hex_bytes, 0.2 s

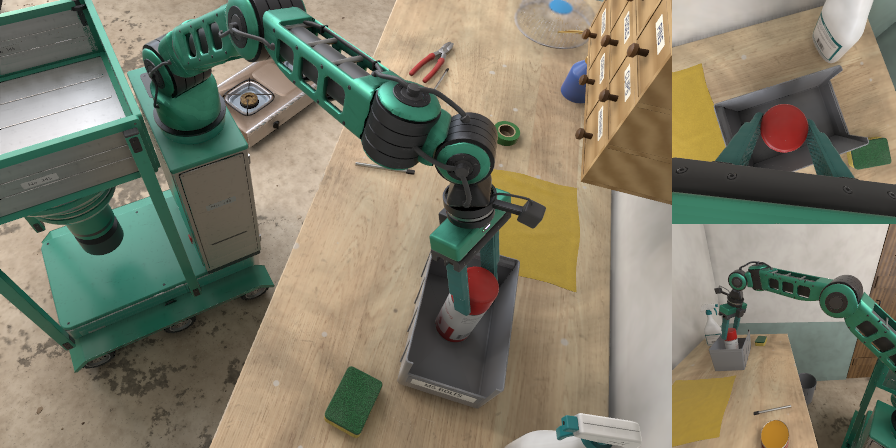R 249 722 349, 26 93 -25, -69 0 -72, 64. Camera 880, 3 84 54, 100 -4 0

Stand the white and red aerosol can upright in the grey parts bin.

80180280D800800800604
